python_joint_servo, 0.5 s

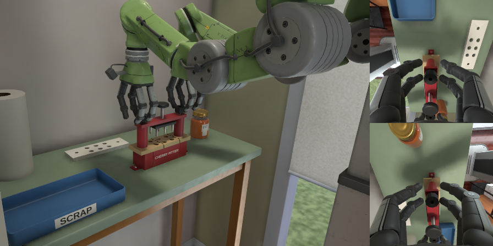R joints -24 -12 65 62 117 151 -36, 462 -29 969, 1 0 -100, -100 4 -1, 35, tips 18 -25 146, 18 25 146, -18 25 146, -18 -25 146. L joints -7 -26 82 53 125 141 -50, 465 152 968, -1 0 -100, 100 -3 -1, 35, tips 18 25 147, 18 -26 147, -18 -26 147, -18 25 147. Torso joints 781. Base. Camera -201 660 1246, 65 -68 -33, -71 -70 6
right.servo_j([-0.420, -0.208, 1.126, 1.078, 2.046, 2.633, -0.636])
right.gripper.move(0.035)
right.move_thumb(0.018, -0.025, 0.146)
right.move_index(0.018, 0.025, 0.146)
right.move_middle(-0.018, 0.025, 0.146)
right.move_ring(-0.018, -0.025, 0.146)
left.servo_j([-0.121, -0.451, 1.440, 0.922, 2.179, 2.469, -0.874])
left.gripper.move(0.035)
left.move_thumb(0.018, 0.025, 0.147)
left.move_index(0.018, -0.026, 0.147)
left.move_middle(-0.018, -0.026, 0.147)
left.move_ring(-0.018, 0.025, 0.147)
torso.move(0.781)
base.move(0.000, 0.000, 0.000)

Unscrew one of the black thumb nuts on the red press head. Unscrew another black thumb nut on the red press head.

right.servo_j([-0.451, -0.197, 1.056, 1.178, 1.924, 2.779, 0.294])
right.gripper.move(0.025)
right.move_thumb(0.018, -0.019, 0.145)
right.move_index(0.018, 0.017, 0.144)
right.move_middle(-0.018, 0.017, 0.144)
right.move_ring(-0.018, -0.017, 0.144)
left.servo_j([-0.140, -0.406, 1.503, 0.775, 2.239, 2.388, -1.822])
left.gripper.move(0.024)
left.move_thumb(0.018, 0.018, 0.145)
left.move_index(0.018, -0.016, 0.144)
left.move_middle(-0.018, -0.016, 0.144)
left.move_ring(-0.018, 0.015, 0.144)
torso.move(0.777)
